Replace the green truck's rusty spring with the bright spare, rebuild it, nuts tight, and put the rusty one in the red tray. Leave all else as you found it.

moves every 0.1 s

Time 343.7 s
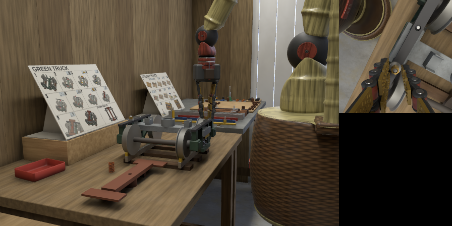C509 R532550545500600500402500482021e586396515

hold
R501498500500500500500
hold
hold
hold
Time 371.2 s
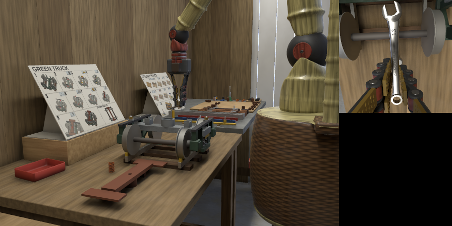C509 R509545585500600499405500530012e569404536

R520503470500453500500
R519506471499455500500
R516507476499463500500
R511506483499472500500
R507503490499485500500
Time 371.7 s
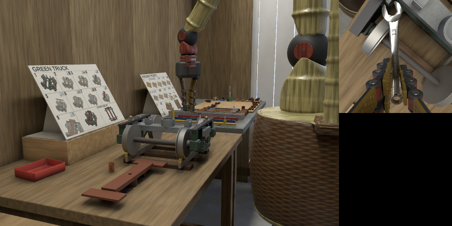C509 R517548572500600499407500462012e574402529

R503500496500494500500
R501499500500499500500
hold
R501498500
hold
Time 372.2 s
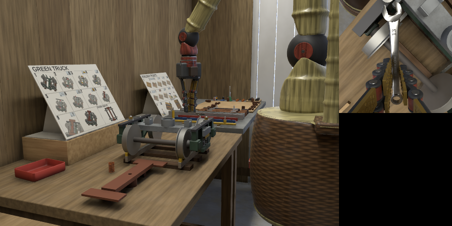C509 R518549571500600499410500457012e574402529

hold
R501499500
R501499501
hold
hold
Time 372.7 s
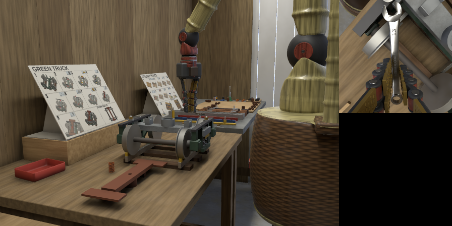C509 R518549571500600499410500457012e574402529

hold
R503502497
R505506494500501500500
R506505492
R506501493
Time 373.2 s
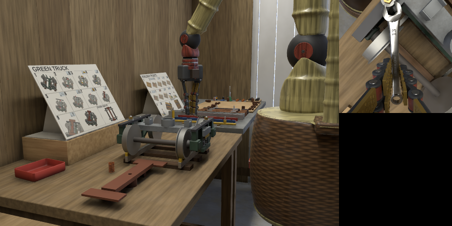C509 R519551569500600499409500458012e574402529

R506499494
R506499494
R505499494
R504498495
hold
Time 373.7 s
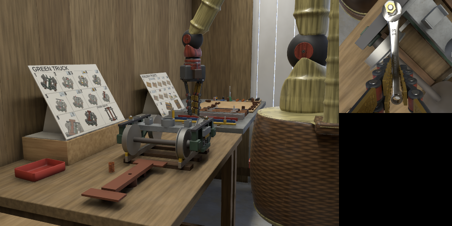C509 R521551567500600499409500458012e575401528

R502498498
hold
hold
R501498500
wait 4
R508499503500509500500
R516499506500519500500
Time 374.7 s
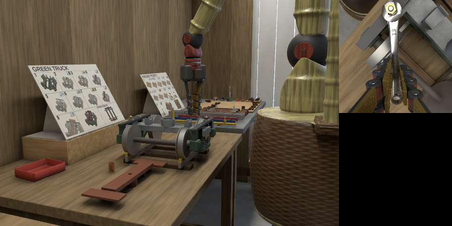C509 R522551567500600499408500461012e576401527

R523498507500527500500
R526498505500530500500
R528499503500531499500
R529499500500532499500
R529499497500532499500
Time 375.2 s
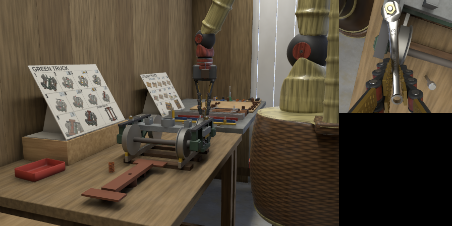C509 R534551569498600499400499510012e583399526

R529499494499532499500
R528499490499532498500
R527499488499532498500
R526499484499532498500
R525499482498533498500
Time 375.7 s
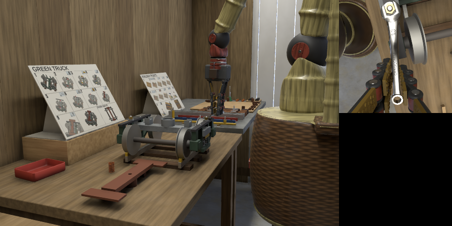C509 R546551565498600500419498558012e591397521

R523499479498533498500
R521499477498533498500
R518499476498532499500
R515499475498530499500
R512499476497528499500
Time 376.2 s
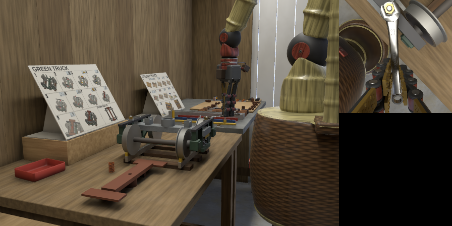C509 R554551556498600502457497590012e597395514

R510499476497526499500
R508499477497524499500
R506499478497523500500
R505499479497521500500
R503499480497519500500
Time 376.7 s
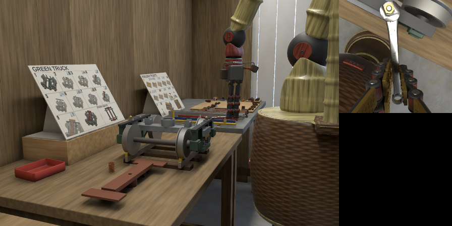C509 R557551548499600502491497600012e601394509

R502499481497518500500
R501499482497517500500
R501499486497512500500e503502497
hold
hold
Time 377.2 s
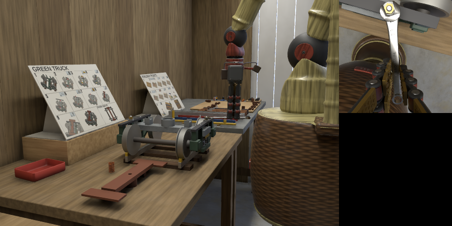C509 R557551544499600502508498600012e603394507

hold
R501499496498501501500
R502499499498497501500
R502499502498494501500
R502499504498493500500
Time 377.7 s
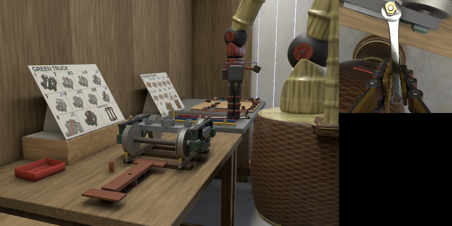C509 R557551544498600500504500600012e603394507

R502499504499494500500
hold
hold
hold
R499487499
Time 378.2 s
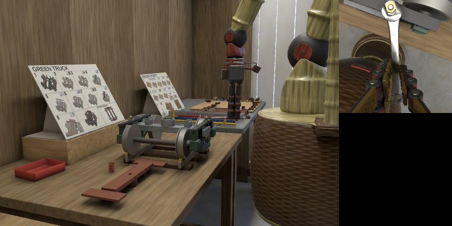C509 R557551545499600500500500600012e602395508

R495476498500501500500
R481471495500506500500
R466476491500512500500
R449482489499518500500
R440488487499521500500
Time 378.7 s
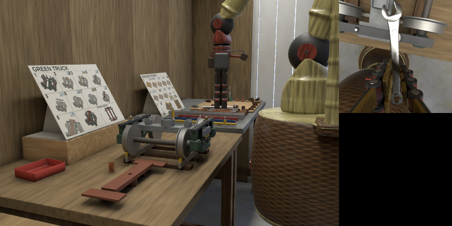C509 R542540542500600501519499598012e604392506

R437493486499522501500
R437496485499522502500
R438498485499523502500
R438500485499523502500
R438503486499523502500
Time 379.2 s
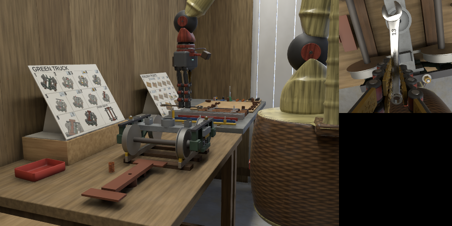C509 R510539534500600501555499584012e583395511

R438506486499523502500
R439510486500522501500
R443514487500521501500
R456518490500516502500
R472519493500511502500
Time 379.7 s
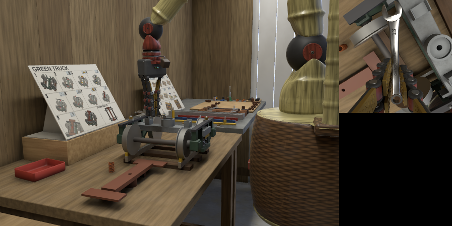C509 R482546528501600501579499561012e559404513

R488513497
hold
hold
hold
hold
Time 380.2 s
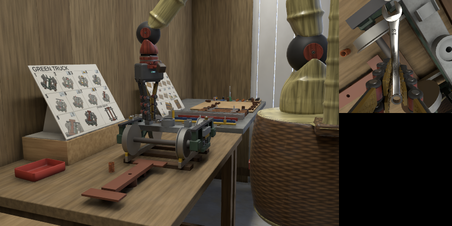C509 R481549528499600501581500559012e556406513

hold
hold
R501499501
hold
hold
R501498501
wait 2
R499502502500500501500
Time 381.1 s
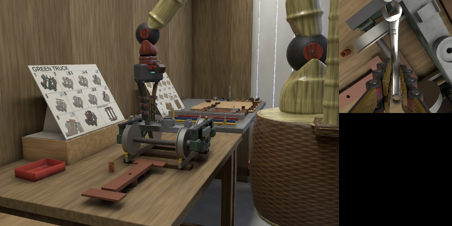C509 R480549528500600501581500559012e555406513

R496505504
R495505505
R494501506
R495498505501500501500
R495497505
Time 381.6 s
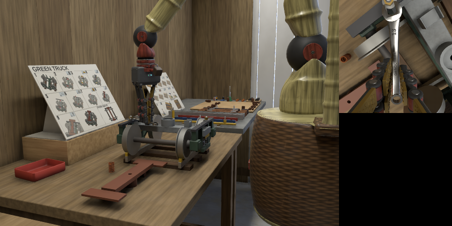C509 R477551530499600501582500558012e552408515

R494497506
R496499505
R497498503
hold
hold
hold
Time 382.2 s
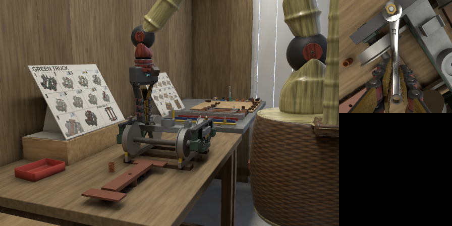C509 R475551532499600502581500558012e551409515

R494498495500508501500
R487498491500518500500
R480498489500526500500
R477498490499529501500
R474498492499530502500
